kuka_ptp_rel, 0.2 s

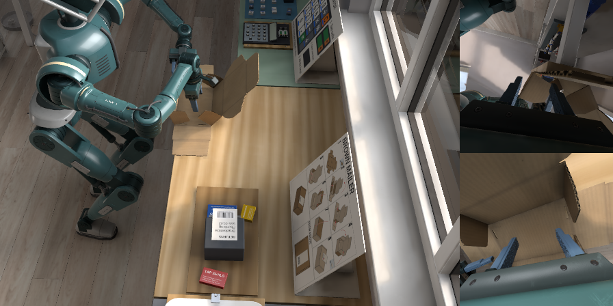R joints 85 21 -86 99 -98 85 -101, 450 -9 64, 9 13 -99, -3 -99 -13, 76. L joints 33 74 -60 114 144 -43 86, 361 159 28, 8 -93 -35, 100 8 0, 56. Torso joints 265. Base. Camera 696 -1431 1417, -5 65 -75, 99 10 2

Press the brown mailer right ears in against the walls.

R: PTP_REL {A1 -2.52, A2 5.52, A3 7.01, A4 -2.14, A5 12.13, A6 -0.47, A7 1.78}
R: GRIP(79.0)
L: PTP_REL {A1 -2.25, A2 7.67, A3 1.69, A4 1.48, A5 3.33, A6 -0.75, A7 -2.34}
L: GRIP(39.0)
